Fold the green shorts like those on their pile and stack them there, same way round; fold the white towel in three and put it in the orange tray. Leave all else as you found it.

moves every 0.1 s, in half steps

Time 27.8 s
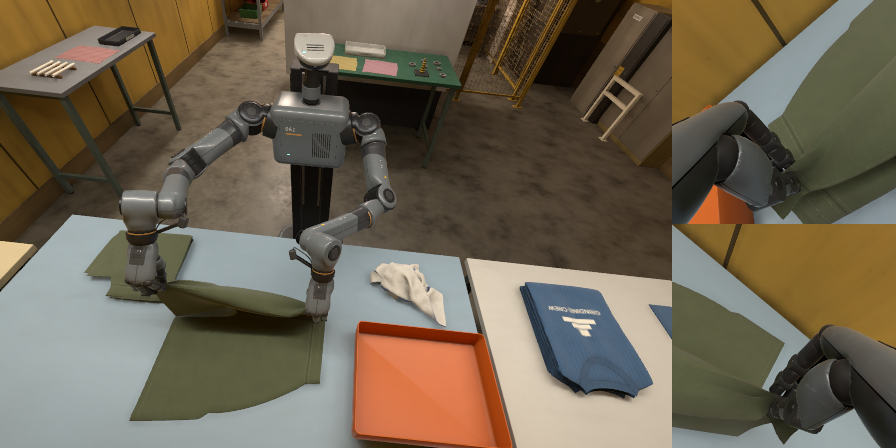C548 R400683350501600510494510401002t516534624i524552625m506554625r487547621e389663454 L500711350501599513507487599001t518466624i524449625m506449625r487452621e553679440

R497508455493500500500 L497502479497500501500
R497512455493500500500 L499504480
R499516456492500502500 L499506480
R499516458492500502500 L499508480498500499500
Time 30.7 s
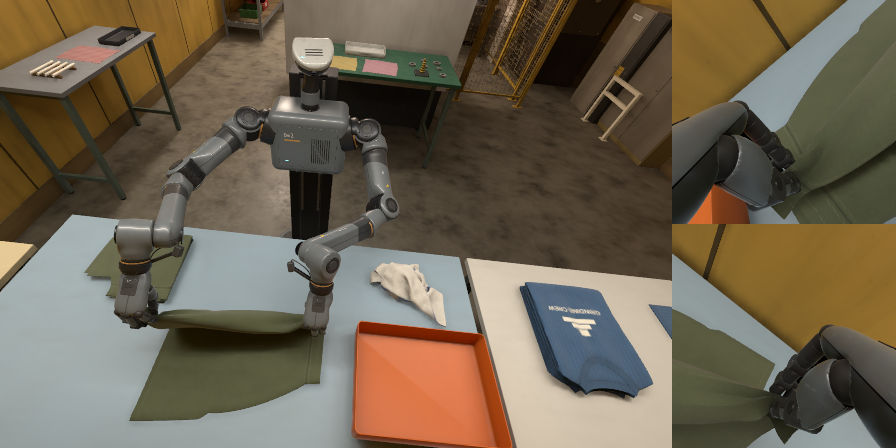C548 R399691333500600500493500400002t516535624i524552625m506554625r487547621e390667443 L500715342501599510507490599001t518466624i524449625m506449625r487452621e556682432

R501500527 L500500524 B513500500
R500498529 L503500528 B514500501
R500498529 L503498528 B514500501
R500500529 L503500528 B514500500
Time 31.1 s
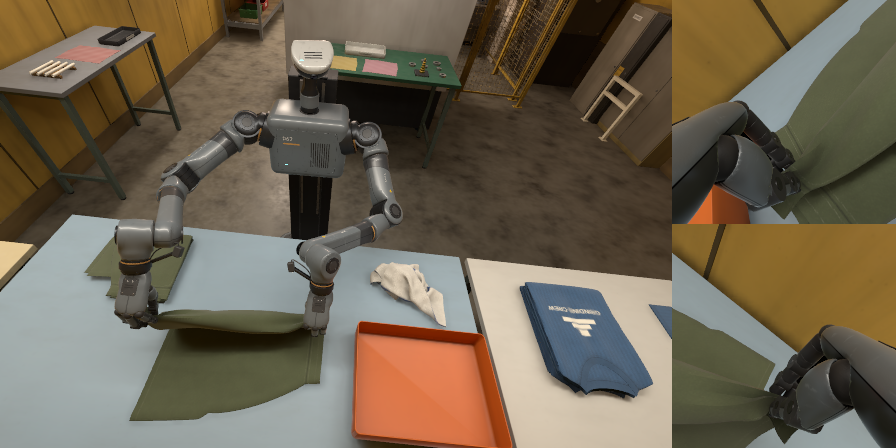C548 R399691333500600500494500400002t516535624i524552625m506554625r487547621e386669441 L500715342501599510507490599001t518466624i524449625m506449625r487452621e559685428

R502500530 L502500530 B515500500
R500498532 L502500533 B516500500
R502500530 L500500532 B516500500
R500500532 L500502532 B516500500
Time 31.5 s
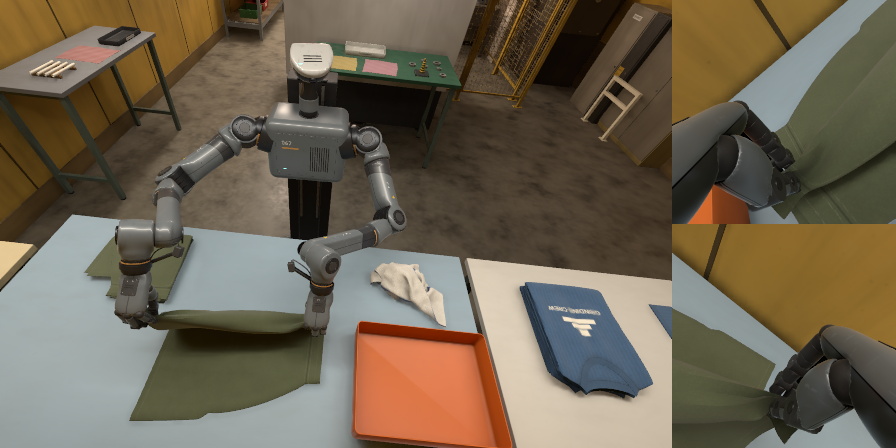C548 R399691332500600500494500400002t516535624i524552625m506554625r487547621e381672440 L500715342500599510507490599001t518466624i524449625m506449625r487452621e562688424

R501500534 L502500533e519506511 B516500500
R501498534 L504500534 B517500500
R501498534 L504498534 B517500500
R502500533 L502500533 B517500500
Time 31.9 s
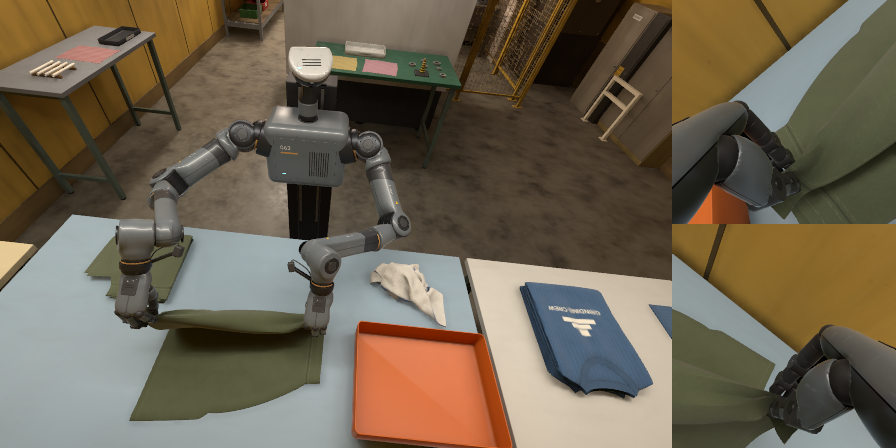C548 R399691333500600500494500400002t516535624i524552625m506554625r487547621e377673438 L500715342500599510507490599001t518466624i524449625m506449625r487452621e566690420

R501500534 L501500534 B517500500
R501498534 L503500536 B518500500
R501498534 L503500536 B518500500
R501500534 L502500533 B517500500
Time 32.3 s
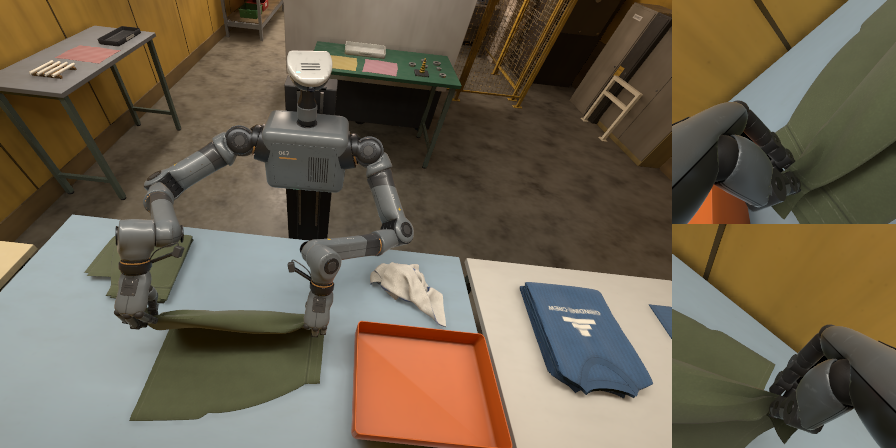C548 R399690332500600500494500400002t516535624i524552625m506554625r487547621e373674436 L500715342500599510507490599001t518466624i524449625m506449625r487452621e569693416

R500500536 L502500533 B517500500
R500498536 L501500534 B517500500
R499498533e485494526 L501500534 B517500501
R500500532 L503500536 B517500501
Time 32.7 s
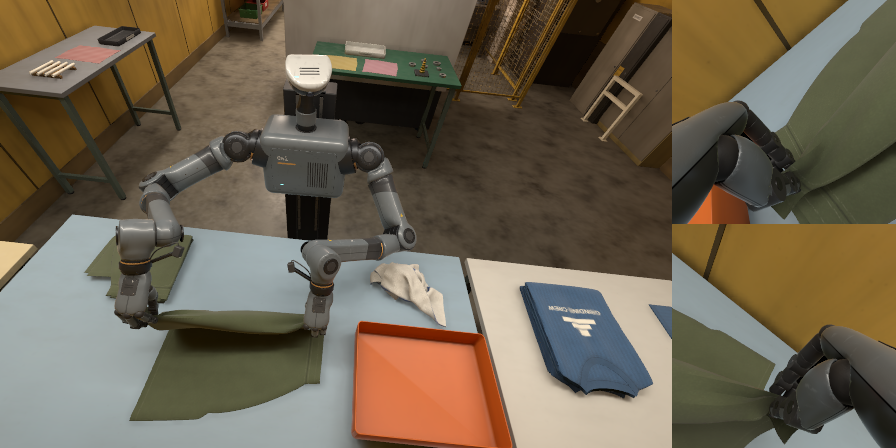C548 R399690333500600500494500400002t516535624i524552625m506554625r487547621e369675435 L500715342500599510507490599001t518466624i524449625m506449625r487452621e571695412

R500500532 L502500533 B516500500
R500500532 L502500533 B516500500
R500498532 L502500533 B516500500
R500500532 L502500530 B516500500
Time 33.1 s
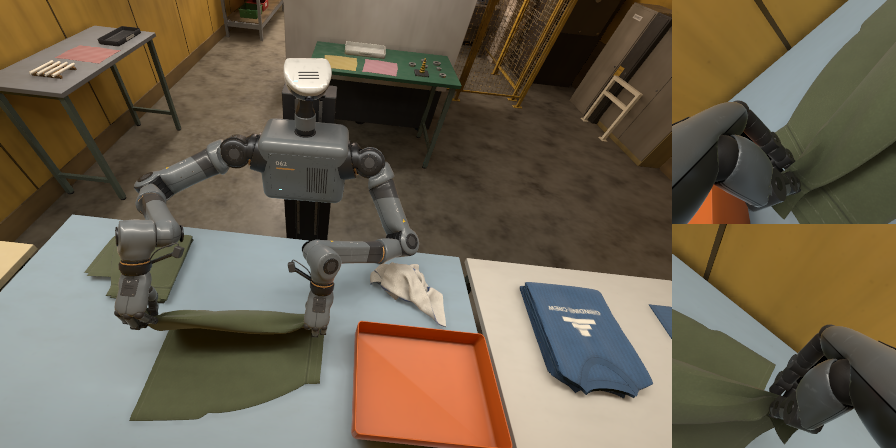C548 R399691332500600500494500400002t516535624i524552625m506554625r487547621e366675434 L500715342500599510507490599001t518466624i524449625m506449625r487452621e573697408

R502500530 L503502528 B515500500
R500500529 L503500528 B514500500
R500498529 L502500530 B514500500
R501498527 L500500529 B514500500
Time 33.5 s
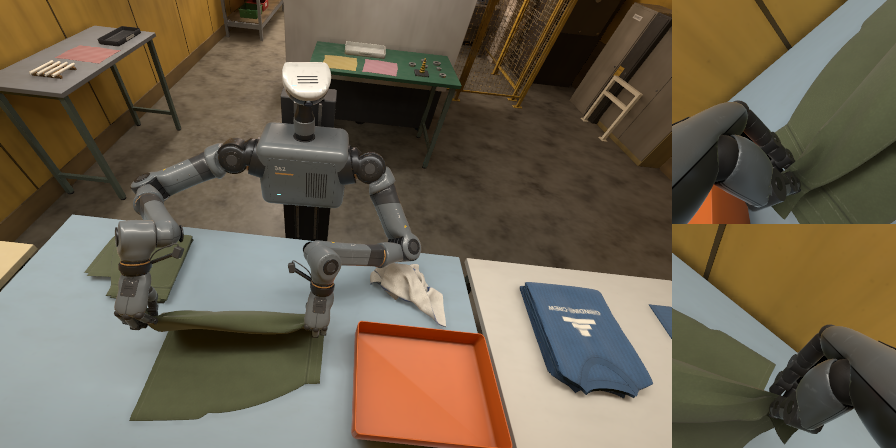C548 R399691332500600500494500400002t516535624i524552625m506554625r487547621e364675433 L500715342500599510507490599001t518466624i524449625m506449625r487452621e574699404

R502500526 L500500524 B513500500
R500500524 L502500523 B512500500
R500498524 L502500523 B511500500
R500498522 L502498523 B511500500
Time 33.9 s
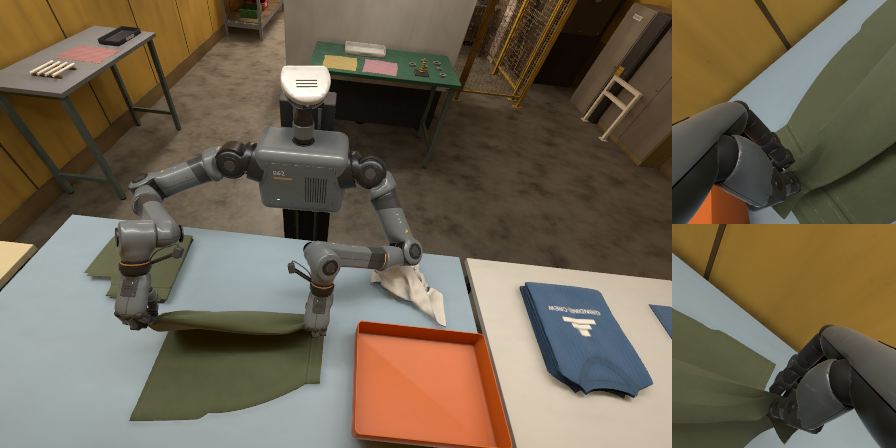C548 R399691332500600500494500400002t516535624i524552625m506554625r487547621e363675433 L500715341500599510507490599001t518466624i524449625m506449625r487452621e575700401

R499498519 L503500521e508498506 B510500500
R500500517 L502500518 B509500500
R500500517 L500500517 B509500500
R500498517 L500500517 B508500500
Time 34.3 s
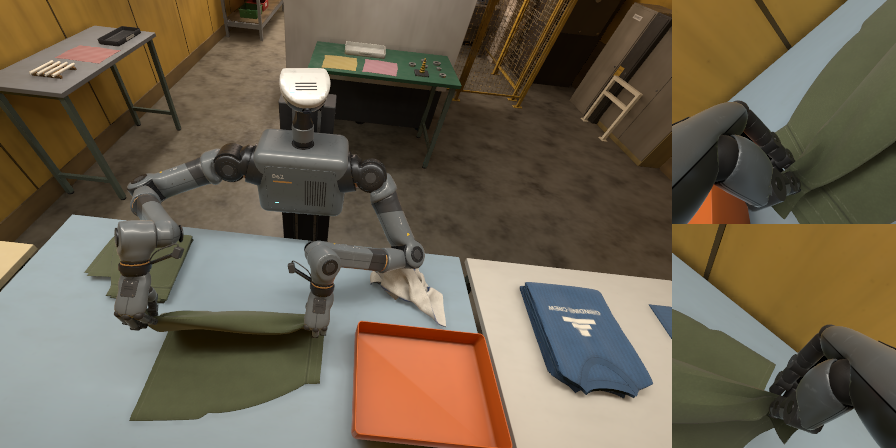C548 R399691332500600500494500400002t516535624i524552625m506554625r487547621e362675432 L500715341500599510507490599001t518466624i524449625m506449625r487452621e576700398

R500498514 L500500514 B507500500
R501500513 L501500513 B506500500
R499500512 L502500511 B505500500
R499498509 L502500508 B505500500
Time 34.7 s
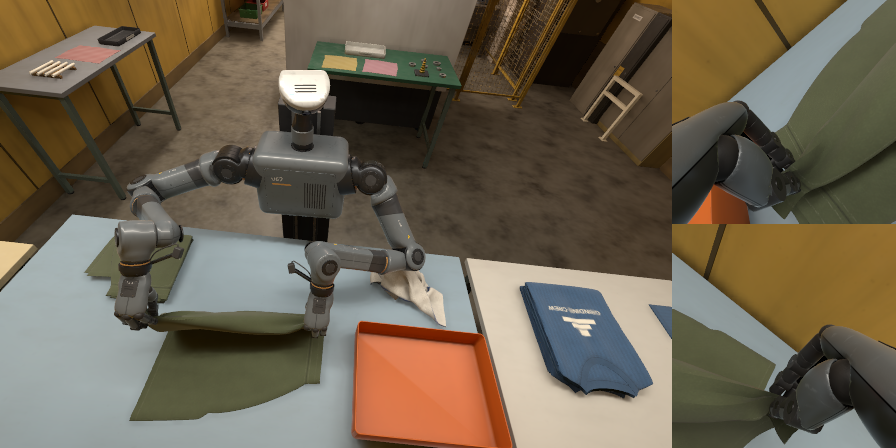C548 R399691332500600500494500400002t516535624i524552625m506554625r487547621e362676432 L500715341500599511507489599001t518466624i524449625m506449625r487452621e577701397

R500498507 L502500508498500499500 B504500500
R499500504 L501500506 B503500500
R499500504
L501498503
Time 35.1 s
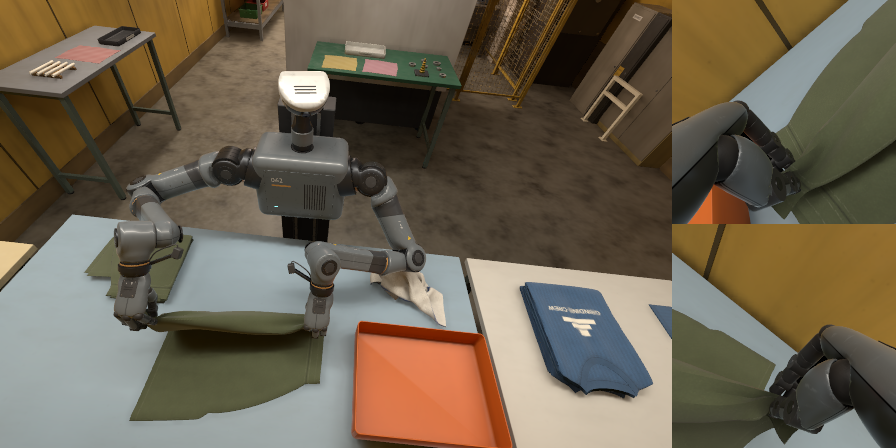C548 R399691332500600500494500400002t516535624i524552625m506554625r487547621e362676431 L500715341500600510507490599001t518466624i524449625m506449625r487452621e577701396

hold
hold
R500498500
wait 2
R500500500
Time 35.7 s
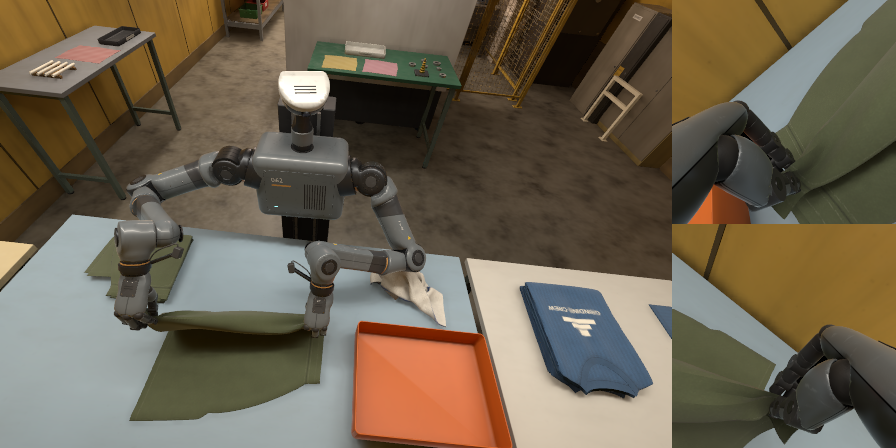C548 R399691332500600500494500400002t516535624i524552625m506554625r487547621e362676431 L500715341500600510507490599001t518466624i524449625m506449625r487452621e577701396

R499504494503500499500 L501502498503500499500
R499510487506500499500 L501504496504500501500
R499516480510500499500 L498506492507500500500
R498522474514500500500 L499508490510500499500
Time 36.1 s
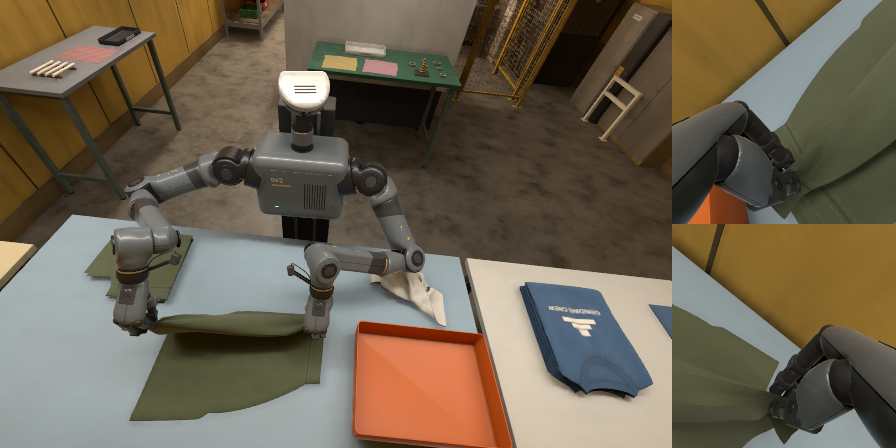C548 R399693329500600506494506400002t516534624i524552625m506554625r487547621e362675428 L500716340501599514507486599001t518466624i524449625m506449625r487452621e576701395

R500528468517500500500 L501510488513500499500
R499532466518500498500 L500512486514500497500
R499534466518500498500 L501514484514500497500
R498536467518500498500 L500514486514500500500
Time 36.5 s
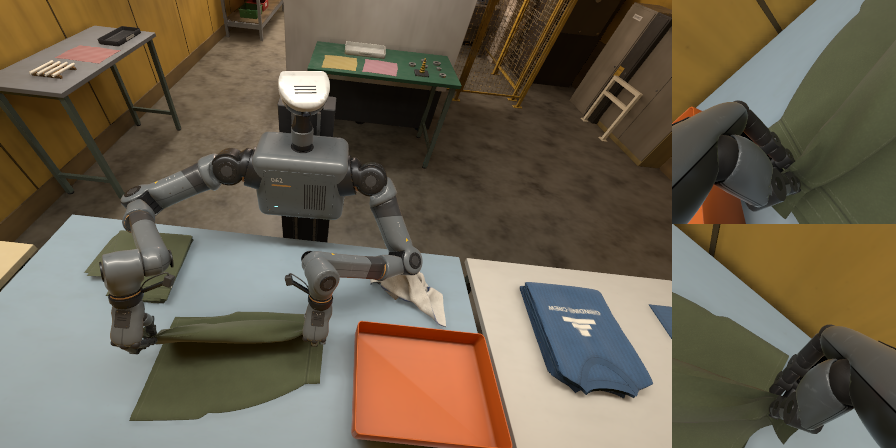C548 R399701322502598521494521402002t516534624i524552625m506554625r487547621e364674417 L500719338502597524506476597001t518466624i524449625m506449625r487452621e573700393

R498536470520500499500 L500514486514500500500
R498536470519500501500m500486493 L502514487513502499500
R499538473517500500500 L501516488513502499500
R500540476516500498500 L501516488514500500500
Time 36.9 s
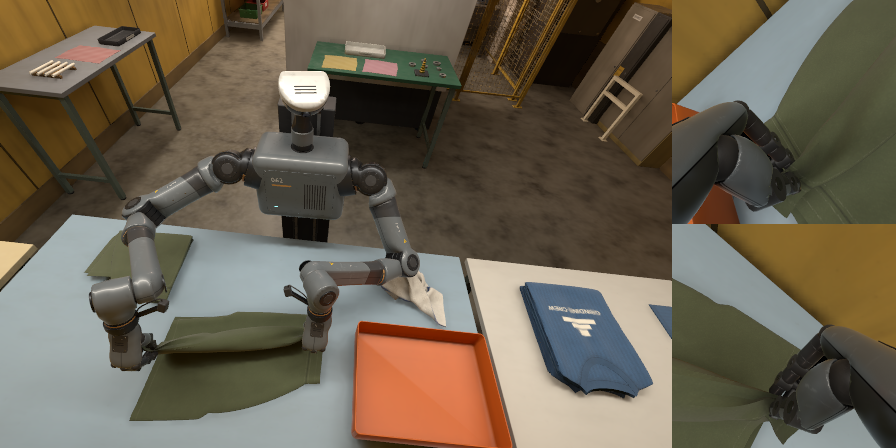C548 R398709317502594535494535406002t515534624i524551625m506553625r487547621e369676407 L500722335502594534507466594001t518466624i524449625m506449625r487452621e571700390

R500538476516500498500t507542478 L501516488516500498500
R500540476514500500500 L501516488516500498500
R500542478514500500500m500486493 L499516487514500500500e491490484
R500542478514500500500 L499518487514500500500e498484482
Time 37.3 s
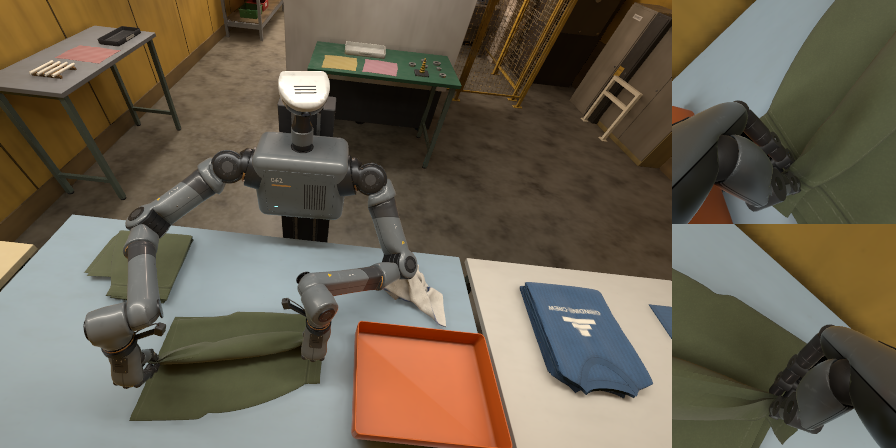C548 R398718312503589546494546411002t515534624i524551625m506553625r487547621e375677399 L500726333503589545506455589001t518466624i524449625m506449625r487452621e568699387

R499542480513500499500 L502518487513500499500e498482482
R501542481513500499500 L502518489513500499500e497484483
R501540484513500499500 L501516491513500499500e497484483
R499534487512500501500 L500514493513500499500e498484484
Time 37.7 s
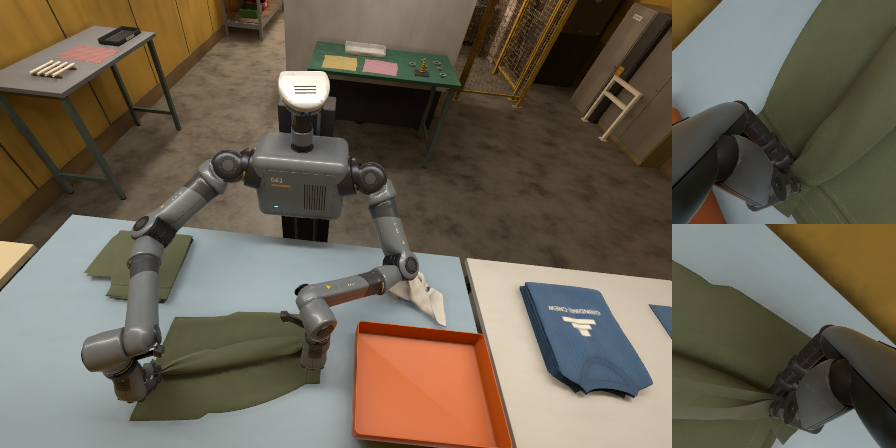C548 R398727308504584554495555416002t515534624i524551625m506553625r487547621e381678392 L500729331504584554506446584001t518466624i524449625m506449625r487452621e567695384

R498526492507500500500 L499510494510500499500e499484487
R499518494504500501500 L501506496e502486489
R499508497 L501504498502500501500
hold
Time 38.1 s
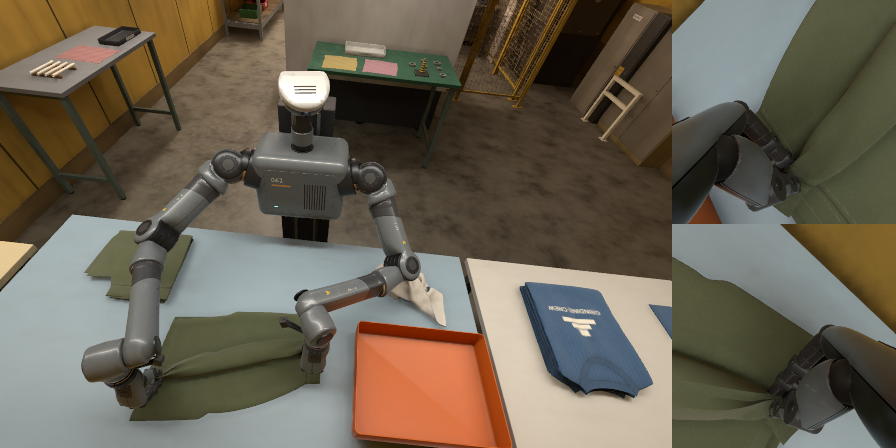C548 R398730307504582557494557418002t515534624i524551625m506553625r487547621e385679388 L500731330504582557506443582001t518466624i524449625m506449625r487452621e568693381

hold
hold
R500500500498500499500t507541479i498476488r500501500 L500498500498500499500t505460480
R500500500496500499500t505529488i499488494m500495496r499507501 L500498500496500499500t502472488i499513494m500503497r499493501
R500500500492500502500t502505497i501507499m500509499r499513501 L501498498490500501500t500495497i501494499m500489499r499487501
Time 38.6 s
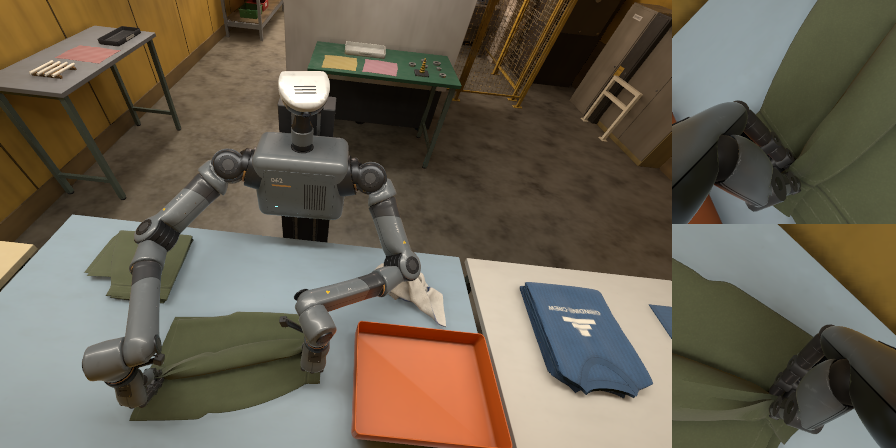C548 R398730307504583556494556417002t515534624i524551625m506554625r487550621e384679389 L500731330504583556506444583001t518466624i524448625m506448625r487450621e568693382

R500498500487500501500t502489499i502518500m500518500r498524502 L502500501487500501500t499511500i502483500m500482500r498476502
R500498500486500500500t502485500i502519500m500515499r498518500 L502500501484500502500t499515501i502481499m500485500r498482500
R498498499483500500500t501485500i502516499m500511499r499510499 L500498500484500502500t499516501i502484499m500488500r499490499
R498500499483500500500t500494501i501506500m500504500 L499498497483500500500t500506500i501494499m500495500
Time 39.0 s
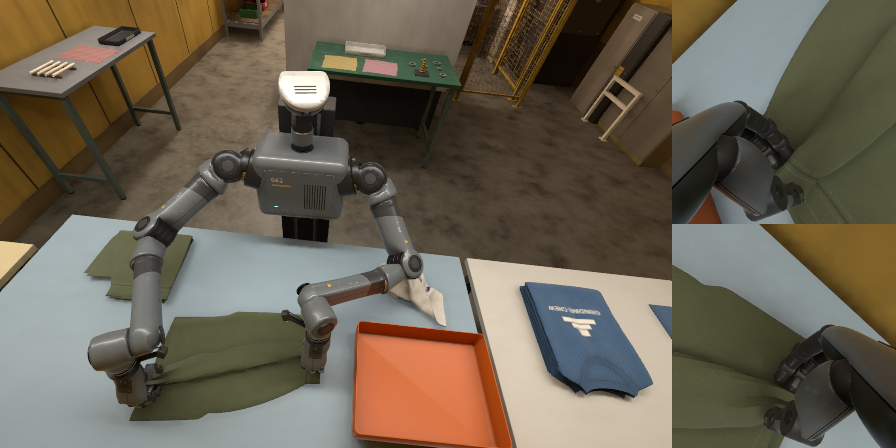C548 R398730307503589546494546412033t517522623i526572625m506571624r485571622e381681394 L500731329503589546506454588032t517478624i526428625m506430624r485428622e571694384

R500500500483500500500t500499500i500501500m500500501 L499500497483500500500t500501500i500499500
R501500498482500502500i500498500 L500500500483500500500t500499500i500502500
R501500498484500502500t500501500m500499500 L500498500483500500500t500499500
R500500500484500502500i500499500 L500498500484500502500i500501500
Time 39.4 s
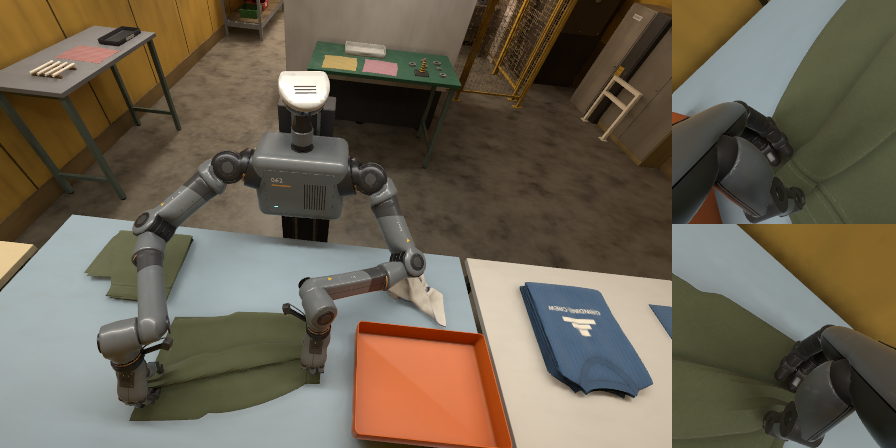C548 R398731306502594534494535406034t517521623i526572624m506572625r485572621e377683399 L500731328503594534506466594034t517479624i526428624m506428624r485428621e573695387

R500500500486500500500 L500500500486500503500
R500500500490500501500 L500500500490500501500
R500500500494500501500 L500500500493500500500
R500500500497500501500
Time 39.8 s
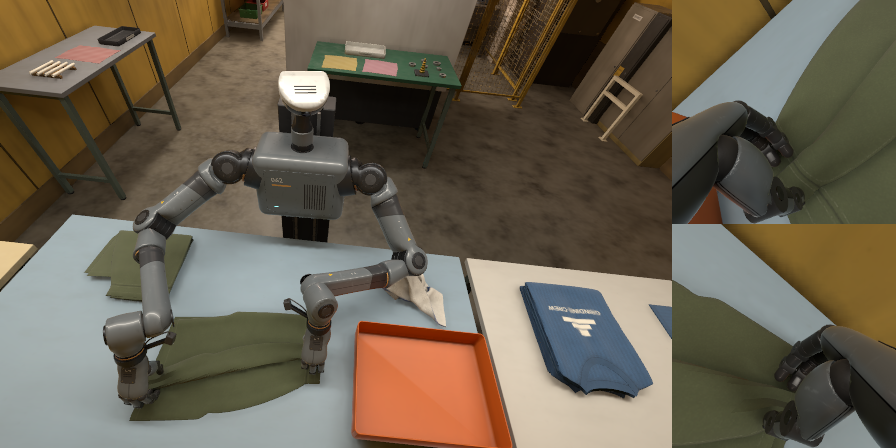C548 R398731305502596527493527404034t517521624i526572625m506572625r485572621e376684403 L500730328502597526506474596034t517479624i526428624m506428624r485428621e575695389

hold
hold
hold
hold
R503498507496500499500 L498498503496500499500
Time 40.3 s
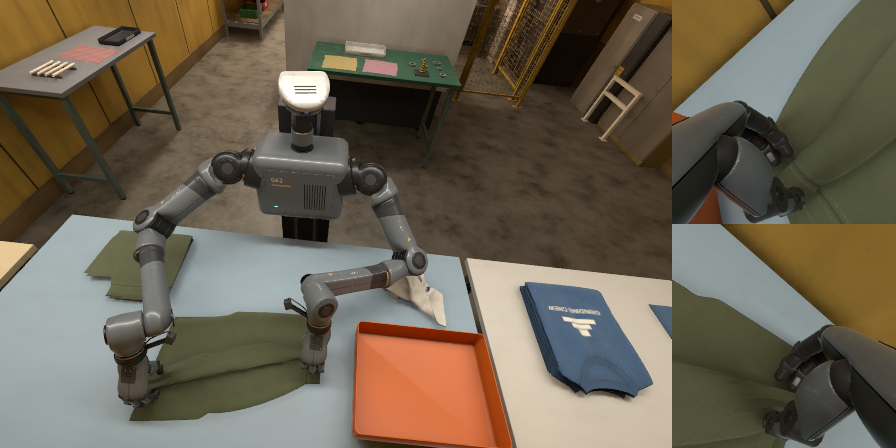C548 R398731306502597526493526404034t517521624i526572625m506572625r485572621e375684403 L500731328502597525506474596034t517479624i526428624m506428624r485428621e575695389

R505496513490500501500 L496496507490500501500
R508494520484500502500 L493494510484500502500
R511492527480500501500 L491494513479500503500
R512492529474500502500 L490496515474500502500
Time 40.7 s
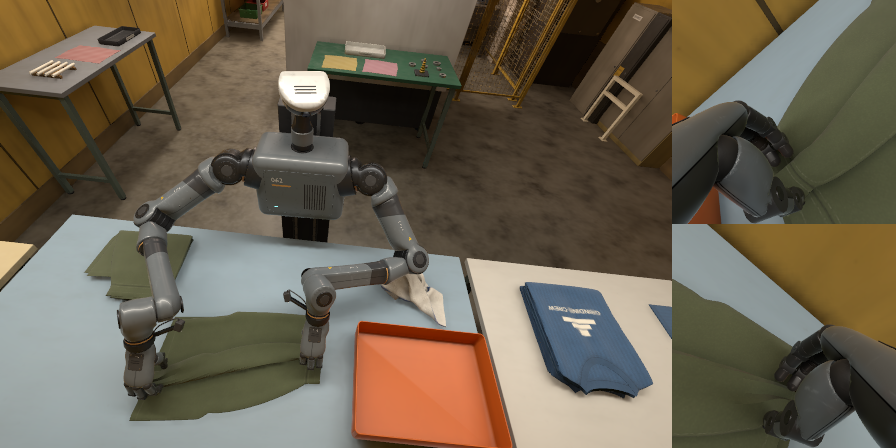C548 R400729310501599513493513401034t517521624i526572625m506572625r485572621e372685411 L498730330501599513507487599034t517479624i526428624m506428624r485428621e577697391

R512494532470500502500 L490496515473500501500
R513496531470500502500e481506567 L491498513472500503500
R511498527471500500500 L491498513470500502500
R509500523470500502500 L494500513470500502500
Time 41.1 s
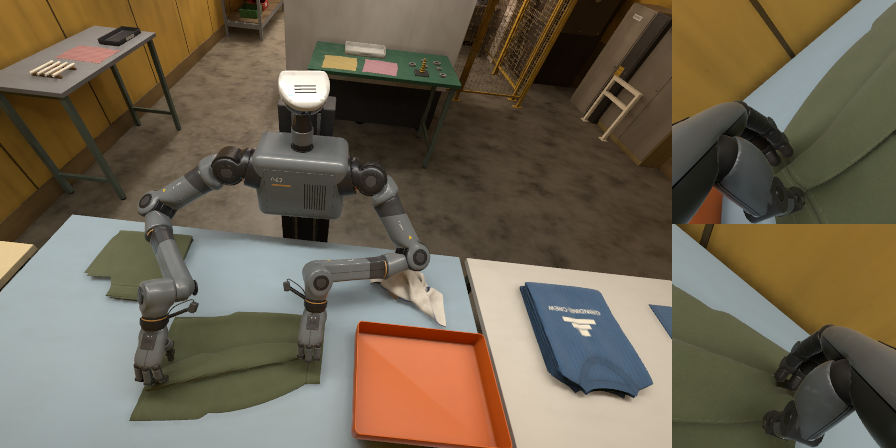C548 R402728315499600490493490401034t517521624i526572625m506572625r485572621e368687425 L496729332500600490507510599034t517479624i526428624m506428624r485428621e580699396

R507502519472500503500 L497500512472500503500
R504504515472500503500 L499504509472500503500e518506524
R502508511470500502500 L500506507470500502500e516504523
R502514508473500501500 L500510507473500501500
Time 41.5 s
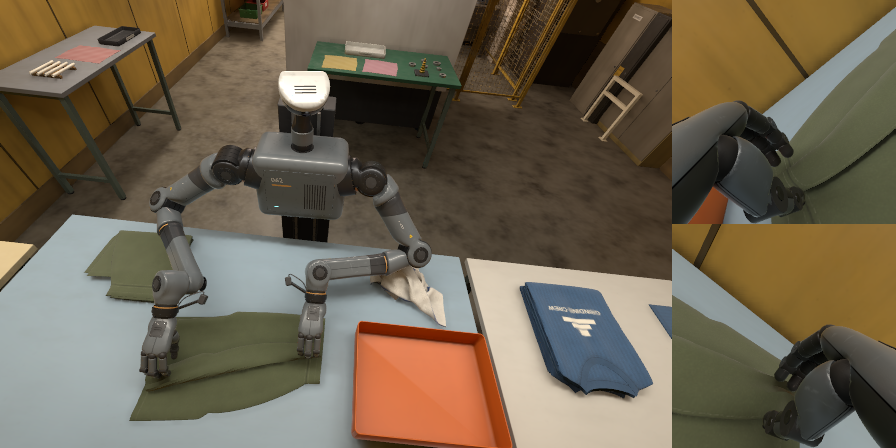C548 R403729317498595469493469405034t517521624i526572625m506572625r485572621e370693437 L496729333498595469506531595034t517479624i526428624m506428624r485428621e583700402

R500518507477500502500 L501514506477500502500
R498518503483500500500 L501516503483500503500
R500514500487500501500 L501512503489500502500
L501506503493500500500
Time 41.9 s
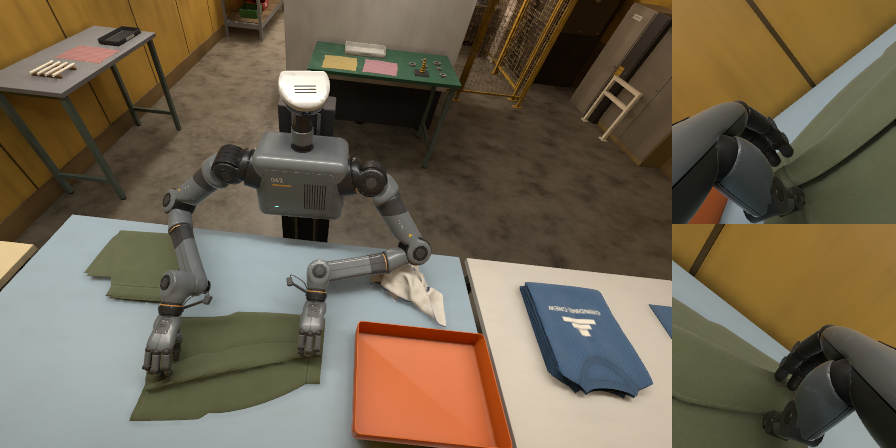C548 R403732318497591458494458410034t517521624i526572625m506572625r485572621e375700444 L496732334497591458506542591034t517479624i526428624m506428624r485428621e584702406

R500502500 L500502500
hold
hold
R499500497 L499500497
R500500493 L500500493
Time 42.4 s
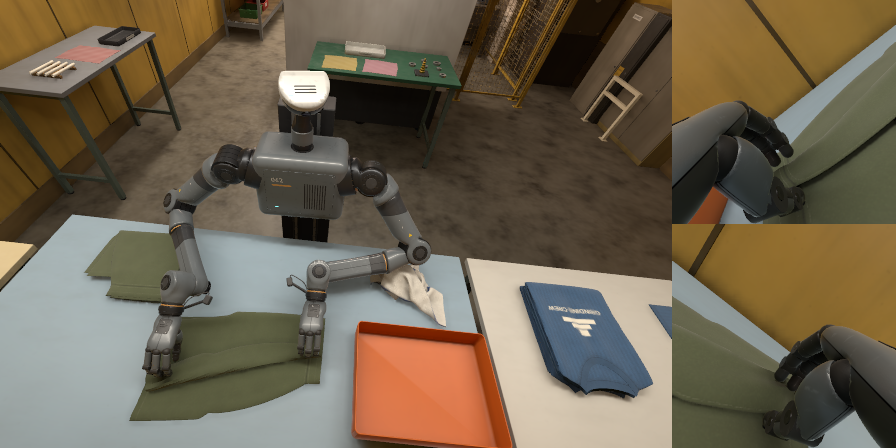C548 R403732318497591458494458410034t517521624i526572625m506572625r485572621e376701444 L496732334497591458506542590034t517479624i526428624m506428624r485428621e584702406

R501500488 L501500488t500499500
R500500483 L498500484
R499500480 L498500482
R499500480 L499500480
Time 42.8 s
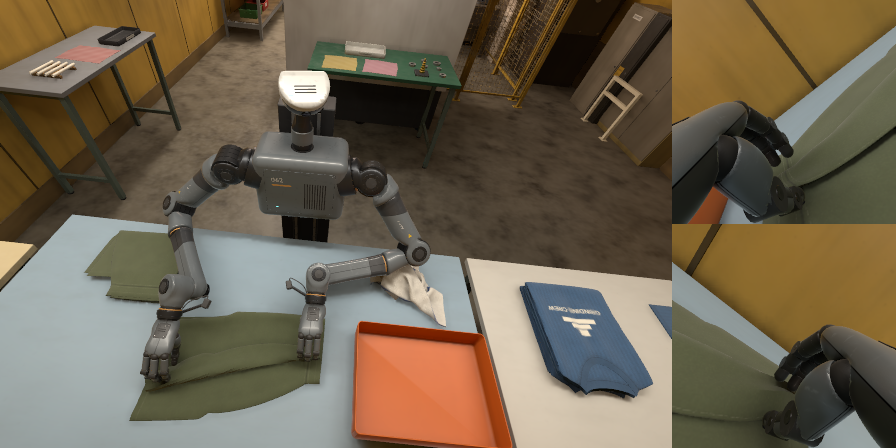C548 R403732314497591458494458410034t517521624i526572625m506572625r485572621e376701441 L496732331497591458506542590033t517478624i526428624m506428624r485428621e583702405

R498500477 L499498480
R498500477 L499498480
R498500477 L497500479502500501500
R498500477 L497500479e497494486
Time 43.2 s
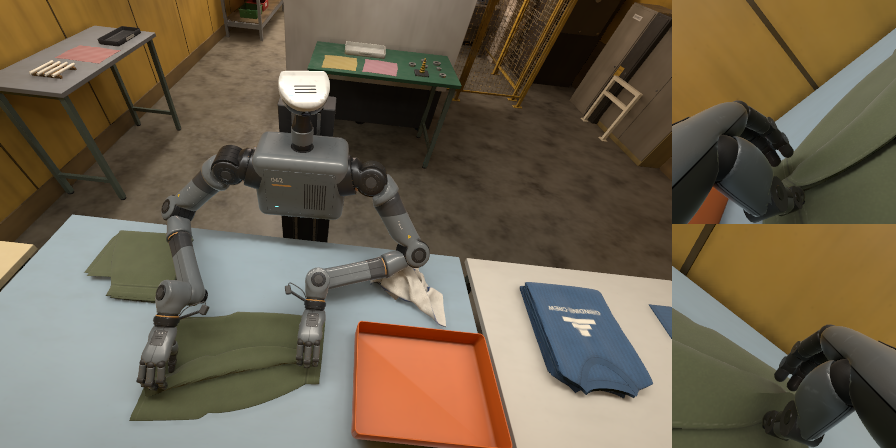C548 R403732309497591458494458410034t517521624i526572625m506572625r485572621e377701436 L495732326497591458506542591033t517478624i526428624m506428624r485428621e582702403

R500500478 L499500480
R498498477 L499500480
R499498480 L498498482
R500500483 L500500483
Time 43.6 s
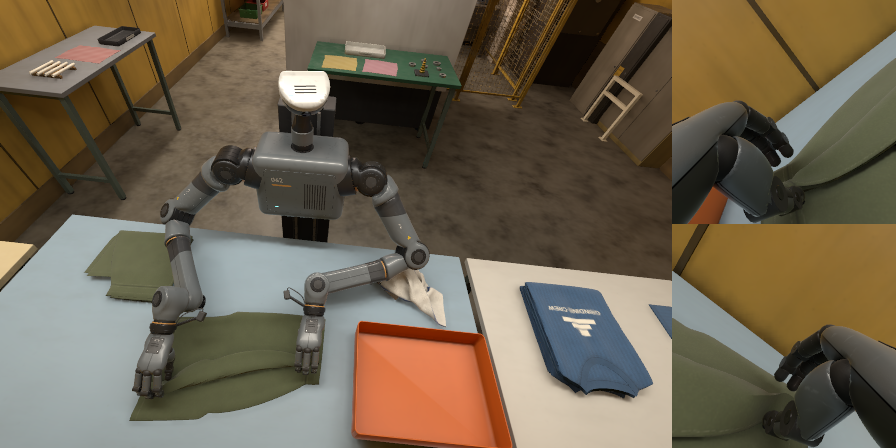C548 R402732304497591458494458410034t517521624i526572625m506572625r485572621e377702432 L495732322497591458506542591033t517478624i526428624m506428624r485428621e581701400

R499500487 L501500488
R498500492 L500500493
R501500496
hold
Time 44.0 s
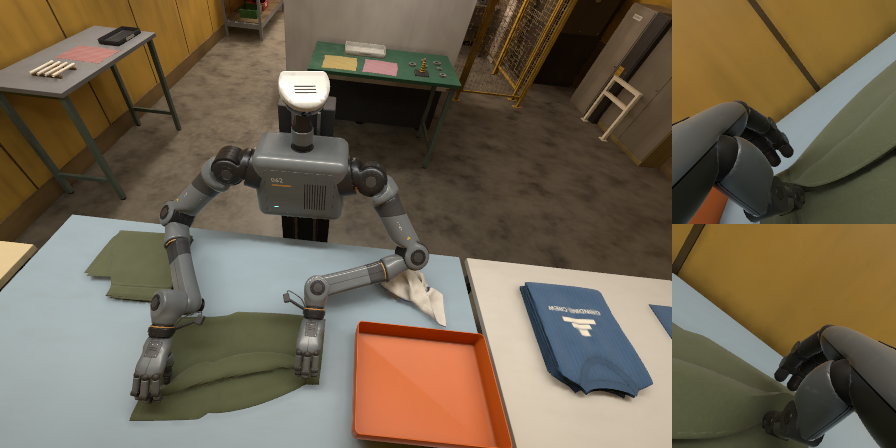C548 R402732302497591458494458410034t517521624i526572625m506572625r485572621e378702430 L495732320497591458506542591033t517478624i526428624m506428624r485428621e580701399

hold
hold
R499500497 L498500496
R500500493 L497500491
R502500487 L495500487
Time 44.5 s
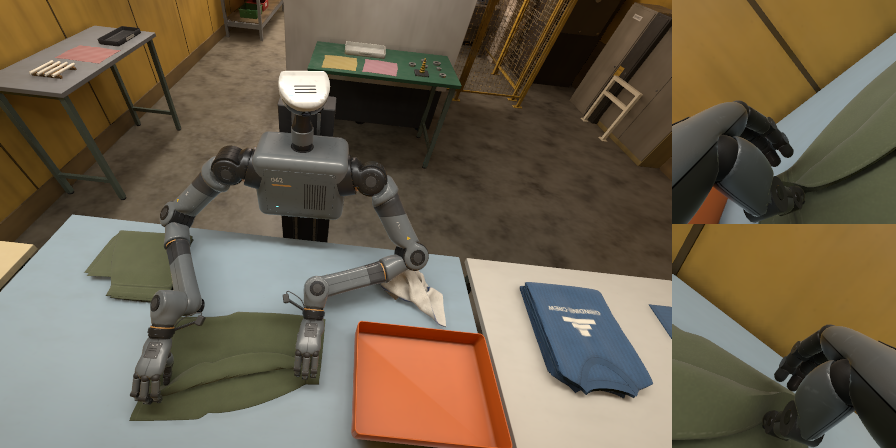C548 R402732302497591458494458410034t517521624i526572625m506572625r485572621e378702429 L494732319497591458506542591033t517478624i526428624m506428624r485428621e580701399

R502500482 L492500483
R505500479 L491498477t500501500
R504500476 L491498474
R503498473 L491500474
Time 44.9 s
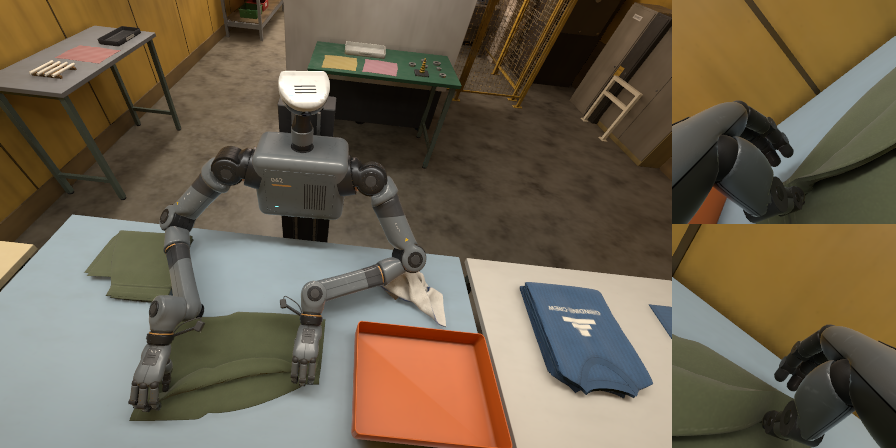C548 R403732297497591458494458410034t517521624i526572625m506572625r485572621e380702425 L493732314497591458506542591033t517478624i526428624m506428624r485428621e577701396

R505498475 L489500473e489494481
R504500476 L489498473
R504500476e501492477 L490498476
R504498476e502492475 L490500476
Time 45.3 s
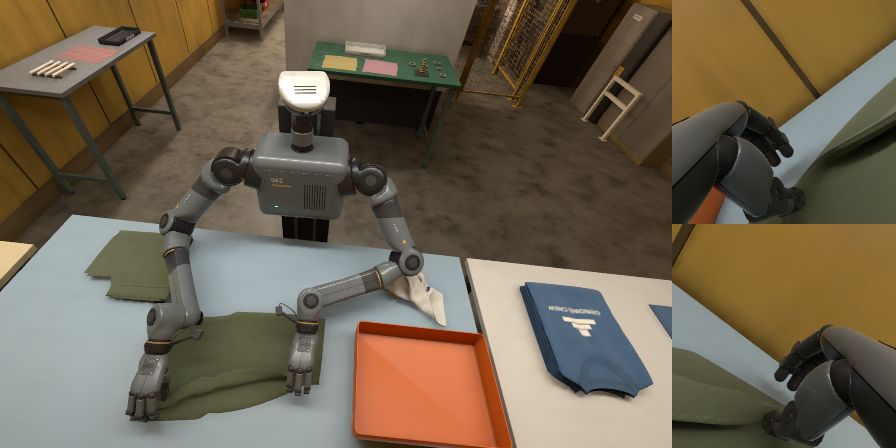C548 R404732292497591458494458410034t517521624i526572625m506572625r485572621e381702419 L490732309497591459506542591034t517479624i526428624m506428624r485428621e574700392

R502498475e508498477 L489500473498502499500
R504500476t499501500 L491500474
R504500476 L491500474
R504500476 L491498474
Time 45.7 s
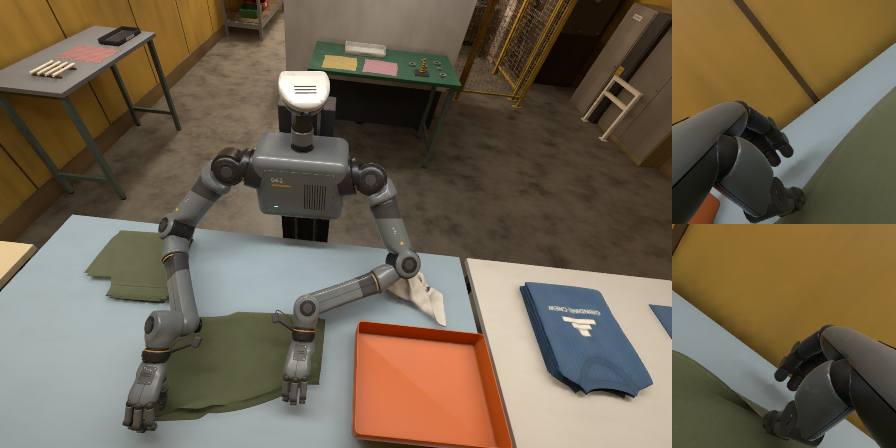C548 R405732286497591458494458410033t517522624i526572625m506572625r485572621e383701414 L488732303497591458507542590034t517479624i526428624m506428624r485428621e570699389

R504500476 L490498476
R504500476 L490500479
R503500481 L492500480499500502500
R502498487 L494500484
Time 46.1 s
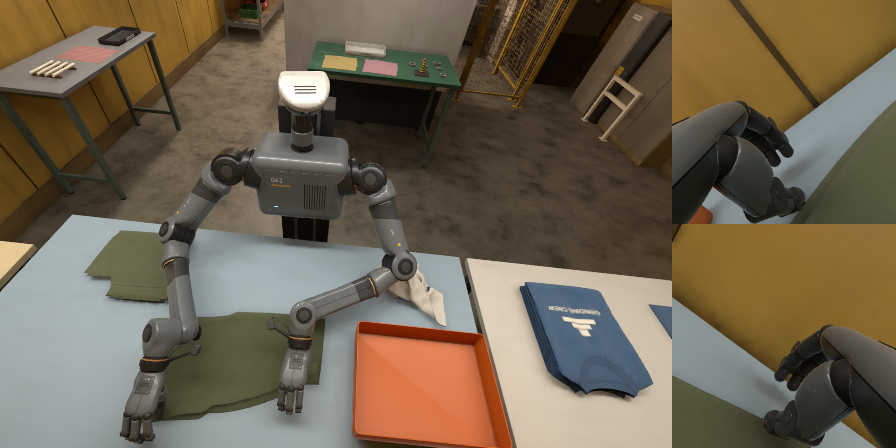C548 R405732281497591458494458410033t516523624i526572625m506572625r485572621e385701410 L486732298497591458507542590034t517479624i526428624m506428624r485428621e567699387

R501500491 L497498491
L498498496
hold
hold
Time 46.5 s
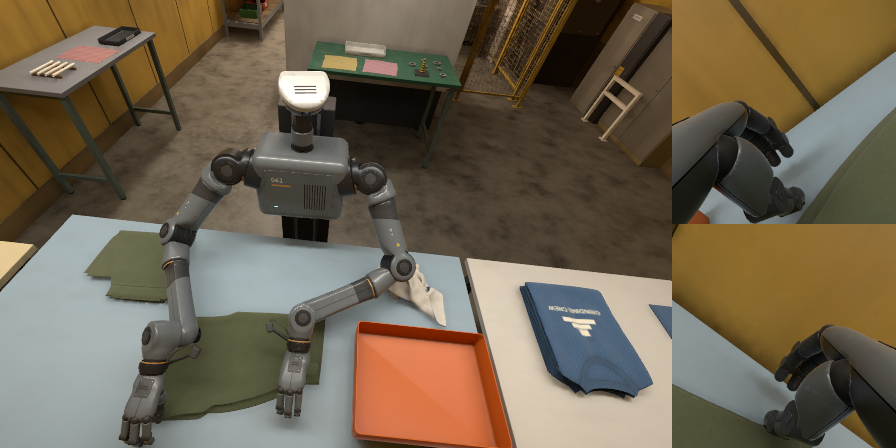C548 R406732280497591458494458410033t516522624i526572625m506572625r485572621e386701409 L486732296497591458507542590034t517479624i526428624m506428624r485428621e566699386

R502488501503496502500t501497500i500502500m500503500r500503500 L499490504502504497500t500503500i500496500m500497500r500497500
R502478504505490503500t501491500i501508500m500508500r499508500 L498480511505508496500t500509500i501491500m500491500r499491500
R503464507507486504500t500489500i501510500m500510500r499510500 L494466516506514494500t500510500i501490500m500490500r499490500e518476488
R506456509510480507500 L493456522508518491500e523468484
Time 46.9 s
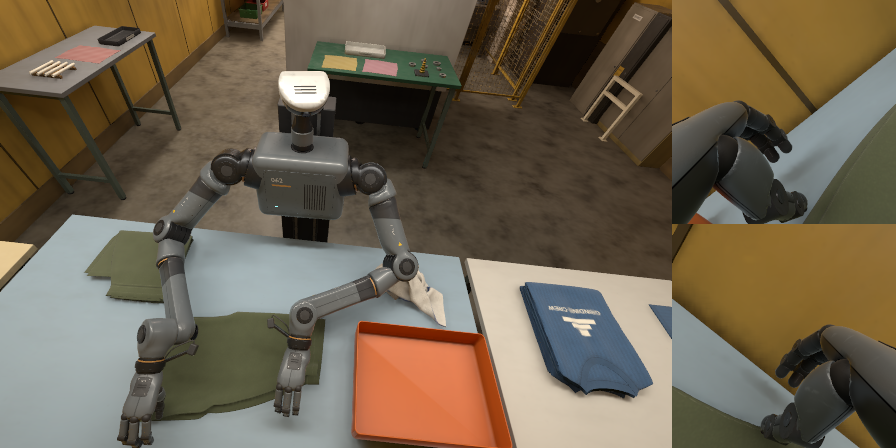C548 R406728281498592461500461408047t517515624i526579625m506579625r485579621e382696408 L485728298497592460513540591049t517486624i527420624m506420625r484420622e568696385

R509450508513476509500t500496500 L489452527512522489500e523464484
R511454512513474509500 L487454530512526489500e521464483
R514464514513472509500 L485466533511528491500
R517476514512470508500 L483476537511530491500
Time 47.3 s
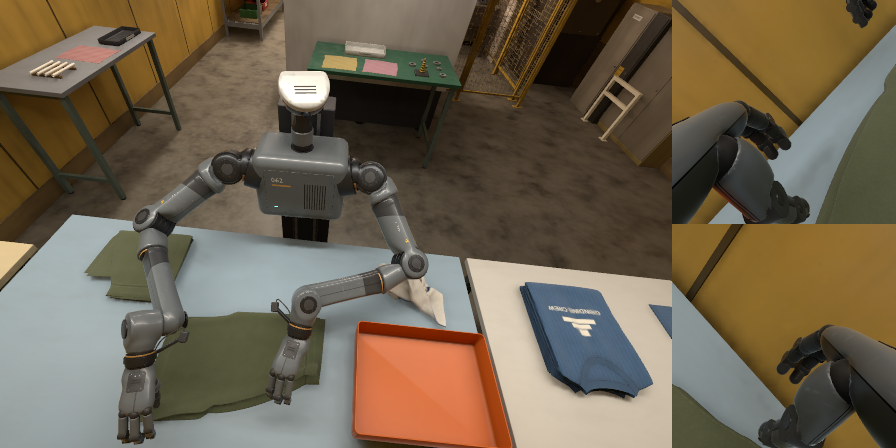C548 R409719284498595469521470407054t517511624i527582625m506582625r484582621e374683405 L482719305497595469533530589055t517489624i527418624m506417624r484417621e573689382

R518482512510470507500 L479482539510530492500
R520484513509470504500 L478486540510530492500
R522486515509470504500 L474486543509530494500
R526486515508468506500 L471488543509530494500
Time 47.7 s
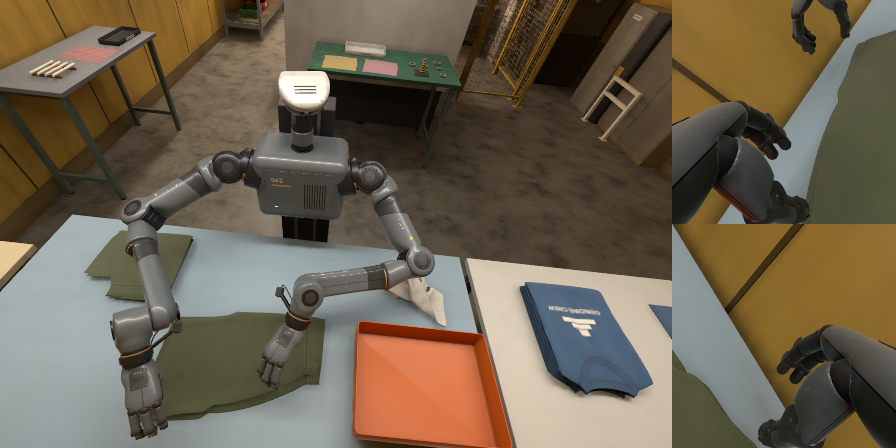C548 R413715287500597475543478413055t517511624i527582625m506582625r484582621e371674403 L477715314497597476554522581055t517489624i527418624m506417624r484417621e576684380

R529488515510468507500 L470488545509532494500
R530490513511470505500 L467490545509532494500e498472484
R530492513511470505500 L467492545507530493500
R532494514510470507500 L465492544508530491500
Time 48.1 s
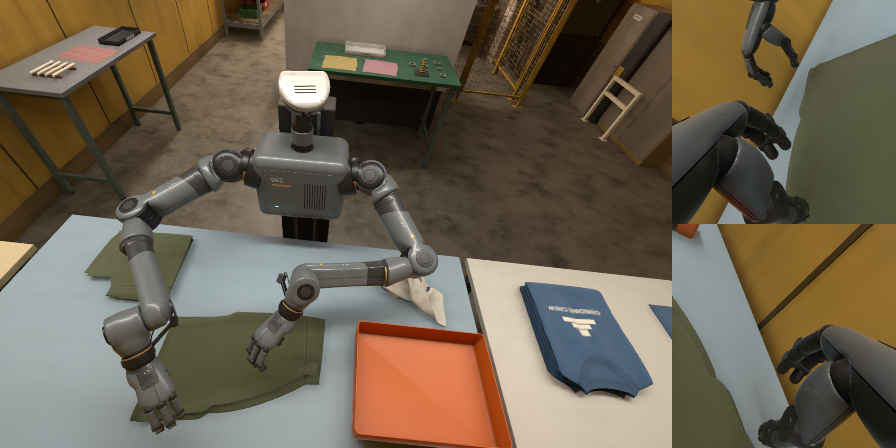C548 R420713290501598483563486424055t517511624i527582625m506582625r484582621e371669399 L470713324497598482573515567055t517489624i527418624m506417624r484417621e575678377

R532494514508470506500 L465494544510530492500
R532494514509468504500 L465496544509532494500
R532496514509468504500 L465498541509532494500
R530498516508470506500 L466498540509530494500
